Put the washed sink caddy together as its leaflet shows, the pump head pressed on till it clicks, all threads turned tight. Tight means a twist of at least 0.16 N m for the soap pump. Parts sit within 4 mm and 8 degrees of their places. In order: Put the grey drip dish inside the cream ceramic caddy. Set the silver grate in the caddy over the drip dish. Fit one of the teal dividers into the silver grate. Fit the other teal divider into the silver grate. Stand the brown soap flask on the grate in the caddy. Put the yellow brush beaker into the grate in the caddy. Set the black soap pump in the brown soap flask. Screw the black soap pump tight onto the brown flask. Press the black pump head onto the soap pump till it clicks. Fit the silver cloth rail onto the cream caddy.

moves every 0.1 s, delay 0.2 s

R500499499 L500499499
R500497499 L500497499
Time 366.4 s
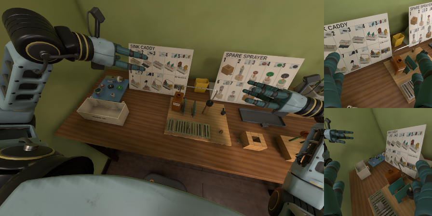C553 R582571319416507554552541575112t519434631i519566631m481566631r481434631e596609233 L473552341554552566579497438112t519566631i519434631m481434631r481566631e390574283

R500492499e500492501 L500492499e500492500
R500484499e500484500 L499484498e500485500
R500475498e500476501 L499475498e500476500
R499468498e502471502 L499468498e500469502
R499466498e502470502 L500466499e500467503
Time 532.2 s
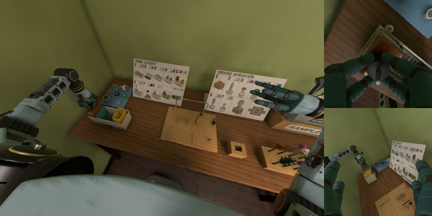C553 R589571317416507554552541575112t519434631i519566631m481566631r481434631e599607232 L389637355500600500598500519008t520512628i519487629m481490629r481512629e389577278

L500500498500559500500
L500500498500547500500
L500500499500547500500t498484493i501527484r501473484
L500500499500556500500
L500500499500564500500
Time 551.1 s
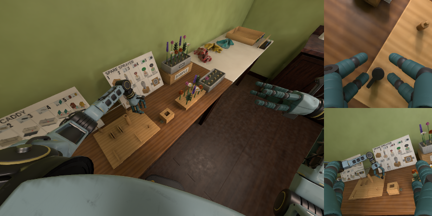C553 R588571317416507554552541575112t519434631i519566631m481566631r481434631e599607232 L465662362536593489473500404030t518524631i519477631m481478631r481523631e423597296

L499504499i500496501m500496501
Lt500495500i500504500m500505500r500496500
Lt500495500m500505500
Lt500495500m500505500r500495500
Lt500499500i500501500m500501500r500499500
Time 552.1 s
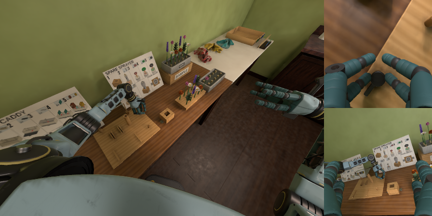C553 R588571317416507554552541575112t519434631i519566631m481566631r481434631e599607232 L465667362536593490473500404000t518508626i519496625m481483631r481518630e424598296

Lt500503501i500498501m500515494r500485494
Lt500509503i500489504m500505498r500495498
Lt500510503i500487504m500503499r500497499
Lt500505502i500493503m500507498r500493498
Lt500494498i500508497m500518493r500482493
Lt500483493i500523488m500531485r500470485
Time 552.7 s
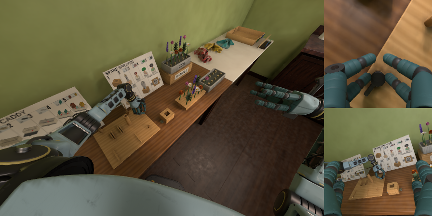C553 R588571317416507554552541575112t519434631i519566631m481566631r481434631e599607232 L465667362536593490473500404014t518517629i519486629m481481631r481519630e424598296

Lt500478488i500530480m500538476r500462476
Lt500487493i500520488m500535479r500465480
L500497499t500494497i500509495m500527486r500472486
L500494499t500501501i500501500m500519492r500481492
L499486499t500507503i500491503m500509497r500491497
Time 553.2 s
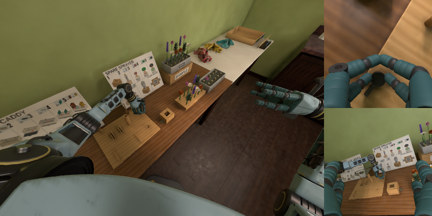C553 R588571317416507554552541575112t519434631i519566631m481566631r481434631e599607232 L465666362536593490473500404000t518508626i519497624m481483630r481518630e424598296

L499479498500499500500t500511504i500485505m500502499r500497499
L501471497500497500500m500503499
L503467495500495500500t500499500i500501500m500513496r500487496
L507464491500490500500t500487495i500517492m500525489r500476490
L510464487500486500500t500478488i500531481m500537478r500464479
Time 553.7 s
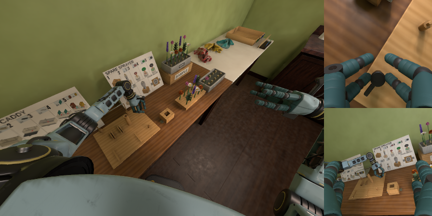C553 R588571317416507554552541575112t519434631i519566631m481566631r481434631e599607232 L465658362536593491476500403016t518518630i519485629m481482631r481519630e421597295

L510466485500483500500t500482490i500526483m500537477r500463478
L508469485500483499500t500491495i500513492m500532482r500468482
L503472485499483499500t500498499i500504498m500523489r500476489
L497474485499482499500t500504502i500495502m500514494r500486494e480496487
L490476485499481499500t500510504i500486506m500504499r500496499
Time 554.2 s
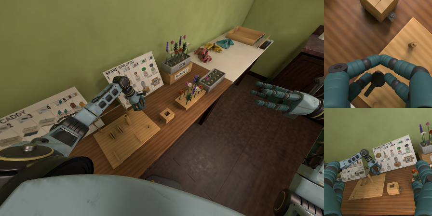C553 R588571317416507554552541575112t519434631i519566631m481566631r481434631e599607232 L469645357537593499497501400000t518508626i519497624m481483630r481517630e413597289

L484478484500480500500t500511504i500485506m500503499r500497499
L477480484500479500500t500505502i500493503m500508498r500492498
L471482484500479500500t500492497i500511495m500520492r500480492
L468484484499479500500t500480491i500527485m500533482r500467483
L466485485499479500500t501477487i500531479m500539474r500461475
